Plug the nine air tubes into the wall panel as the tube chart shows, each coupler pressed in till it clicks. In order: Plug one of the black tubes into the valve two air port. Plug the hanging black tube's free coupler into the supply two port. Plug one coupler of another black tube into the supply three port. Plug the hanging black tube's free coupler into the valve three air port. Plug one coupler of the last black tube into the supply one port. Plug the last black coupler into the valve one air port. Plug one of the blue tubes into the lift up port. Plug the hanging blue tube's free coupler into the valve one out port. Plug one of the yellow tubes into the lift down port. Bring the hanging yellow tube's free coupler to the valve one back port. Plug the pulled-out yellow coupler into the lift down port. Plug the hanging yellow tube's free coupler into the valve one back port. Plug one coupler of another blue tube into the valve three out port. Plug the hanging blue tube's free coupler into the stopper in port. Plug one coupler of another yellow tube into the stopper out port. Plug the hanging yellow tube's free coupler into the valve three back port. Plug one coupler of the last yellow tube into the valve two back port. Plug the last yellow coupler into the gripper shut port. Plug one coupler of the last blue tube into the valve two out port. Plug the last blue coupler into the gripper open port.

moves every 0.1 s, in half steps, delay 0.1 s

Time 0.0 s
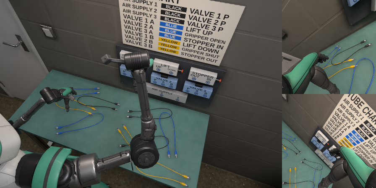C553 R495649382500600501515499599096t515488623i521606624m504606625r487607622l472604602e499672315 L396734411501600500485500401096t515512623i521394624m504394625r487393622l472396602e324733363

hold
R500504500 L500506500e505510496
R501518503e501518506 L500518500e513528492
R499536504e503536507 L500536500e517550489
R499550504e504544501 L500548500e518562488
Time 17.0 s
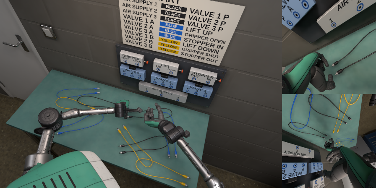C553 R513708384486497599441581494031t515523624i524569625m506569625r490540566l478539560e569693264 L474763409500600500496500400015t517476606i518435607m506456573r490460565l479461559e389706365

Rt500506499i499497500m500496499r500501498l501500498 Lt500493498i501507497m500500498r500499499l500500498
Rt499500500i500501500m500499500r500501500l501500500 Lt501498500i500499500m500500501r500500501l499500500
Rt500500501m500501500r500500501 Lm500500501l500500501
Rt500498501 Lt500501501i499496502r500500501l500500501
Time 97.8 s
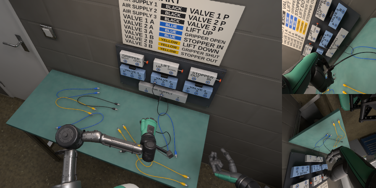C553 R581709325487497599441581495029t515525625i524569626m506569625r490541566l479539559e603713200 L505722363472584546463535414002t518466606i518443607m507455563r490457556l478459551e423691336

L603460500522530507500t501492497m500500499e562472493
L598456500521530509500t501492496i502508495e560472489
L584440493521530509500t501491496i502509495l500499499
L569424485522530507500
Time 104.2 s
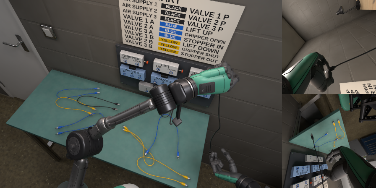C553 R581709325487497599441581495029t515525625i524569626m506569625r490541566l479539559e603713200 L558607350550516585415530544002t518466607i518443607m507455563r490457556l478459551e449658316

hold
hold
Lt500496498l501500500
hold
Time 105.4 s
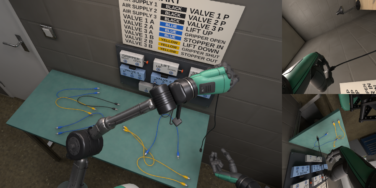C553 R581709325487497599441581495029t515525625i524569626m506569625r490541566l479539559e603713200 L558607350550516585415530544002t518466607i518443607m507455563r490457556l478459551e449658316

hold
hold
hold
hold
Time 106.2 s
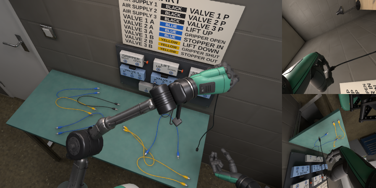C553 R581709325487497599441581495029t515525625i524569626m506569625r490541566l479539559e603713200 L558607350550516585415530544002t518466607i518443607m507455563r490457556l478459551e449658316

hold
hold
hold
hold
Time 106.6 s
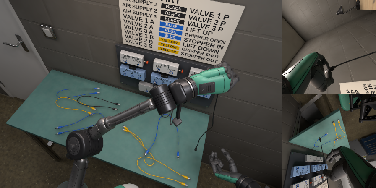C553 R581709325487497599441581495029t515525625i524569626m506569625r490541566l479539559e603713200 L558607350550516585415530544002t518466607i518443607m507455563r490457556l478459551e449658316

hold
hold
hold
hold
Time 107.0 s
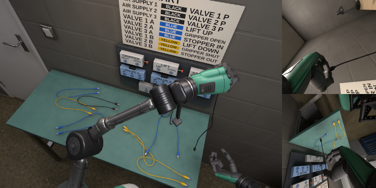C553 R581709325487497599441581495029t515525625i524569626m506569625r490541566l479539559e603713200 L558607350550516585415530544002t518466607i518443607m507455563r490457556l478459551e449658316

hold
hold
hold
hold
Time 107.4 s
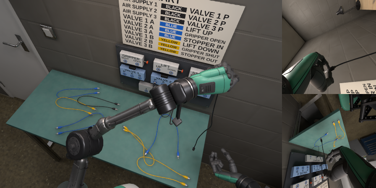C553 R581709325487497599441581495029t515525625i524569626m506569625r490541566l479539559e603713200 L558607350550516585415530544002t518466607i518443607m507455563r490457556l478459551e449658316

hold
hold
hold
hold
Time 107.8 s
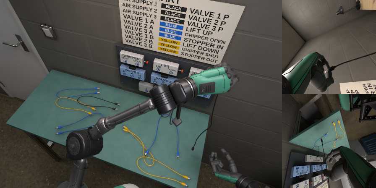C553 R581709325487497599441581495029t515525625i524569626m506569625r490541566l479539559e603713200 L558607350550516585415530544002t518466607i518443607m507455563r490457556l478459551e449658316

hold
hold
hold
hold
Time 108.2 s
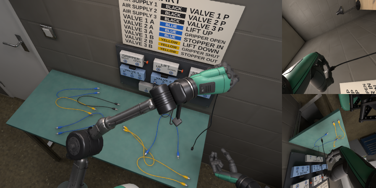C553 R581709325487497599441581495029t515525625i524569626m506569625r490541566l479539559e603713200 L558607350550516585415530544002t518466607i518443607m507455563r490457556l478459551e449658316

hold
hold
hold
hold
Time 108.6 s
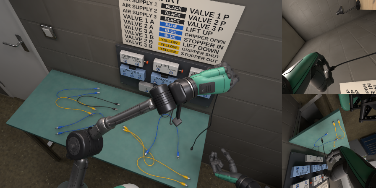C553 R581709325487497599441581495029t515525625i524569626m506569625r490541566l479539559e603713200 L558607350550516585415530544002t518466607i518443607m507455563r490457556l478459551e449658316

hold
Lt499496498
hold
hold
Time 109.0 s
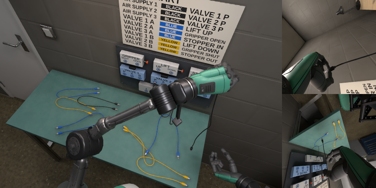C553 R581709325487497599441581495029t515525625i524569626m506569625r490541566l479539559e603713200 L558607350550516585415530544002t517466607i518443607m507455563r490457556l478459551e449658316

hold
hold
hold
hold
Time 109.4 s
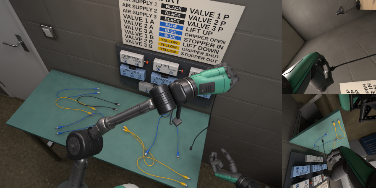C553 R581709325487497599441581495029t515525625i524569626m506569625r490541566l479539559e603713200 L558607350550516585415530544002t517466606i518443608m507455563r490457556l478459551e449658316

hold
hold
hold
hold
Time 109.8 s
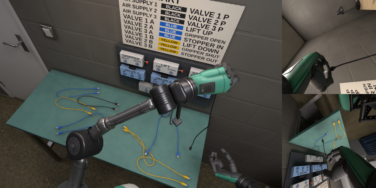C553 R581709325487497599441581495029t515525625i524569626m506569625r490541566l479539559e603713200 L558607350550516585415530544002t517466606i518443608m507455563r490457556l478459551e449658316

hold
hold
hold
hold
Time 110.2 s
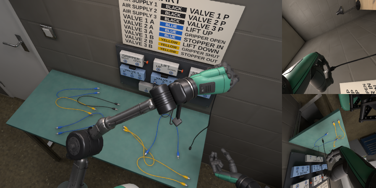C553 R581709325487497599441581495029t515525625i524569626m506569625r490541566l479539559e603713200 L558607350550516585415530544002t517466606i518443608m507455563r490457556l478459551e449658316

L462498506502496501500
L424498515502492501500e430498516
L403498520500490500500t501495498
L404498519498488499500t501494497i501505497
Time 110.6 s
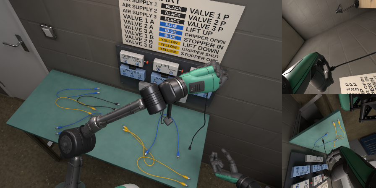C553 R581709325487497599441581495029t515525625i524569626m506569625r490541566l479539559e603713200 L548607353547515587414529541002t517466606i518443608m507455563r490457556l478459551e442658318

L410498518498488499500t501493497i501506497
L413498517499490502500t501492497i501507496
L411500516499490502500t501492496i502508495m500500499e432508501
L408500516499488502500t501491496i502509495e433508497
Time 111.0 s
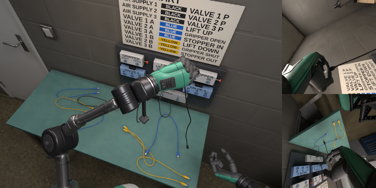C553 R581709325487497599441581495029t515525625i524569626m506569625r490541566l479539559e603713200 L528607357540516590411529534001t517465606i518443608m507455563r490457556l478459551e426660320

L407498518500488500500e438512496
L409498519500488500500e443516496
L411498519499488502500e445516493
L410498518499490502500
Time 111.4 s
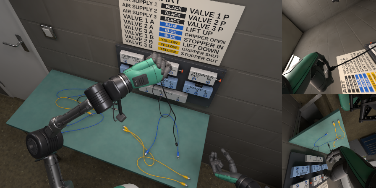C553 R581709325487497599441581495029t515525625i524569626m506569625r490541566l479539559e603714200 L508607361532515594408529526001t517465606i519443608m507455562r490457556l478459551e412663320

L410500518498490499500
L409500519498488499500
L410498518499488502500
L410498518499488502500e456514483
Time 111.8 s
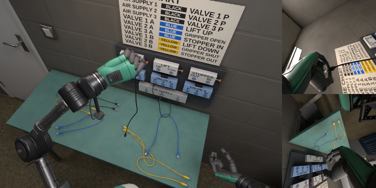C553 R581708325487497599441581495029t515525625i524569626m506569625r490541566l479539559e603713200 L488607365524516596406530519001t517465606i519443608m507455562r490457556l478459551e401667319

L411500519499488502500e454516479
L410500518500488500500t501495498i501507496l500499499
L410498518500488500500t501497499i500504497
L409498519498488499500m500500501
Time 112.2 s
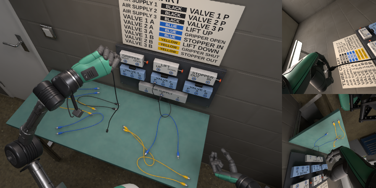C553 R581708325487497599441581495029t515525625i524569626m506569625r490541566l479539559e603713200 L469607369516515598405529511001t517465606i519443608m507455562r490457556l478458551e392671315

L409498519498490499500l500501501
L410500518499490502500
L410508518499488502500
L409516519500488500500e464526479
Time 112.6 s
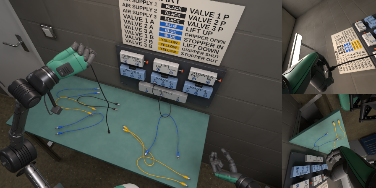C553 R581708325487497599441581495029t515525625i524569626m506569625r490541566l479539559e603713200 L449607373508516598404529503002t518466606i518443607m507455563r490457556l478459551e385676313

L409530519500488500500e457536474
L417546517500488500500
L456570509
L501588503
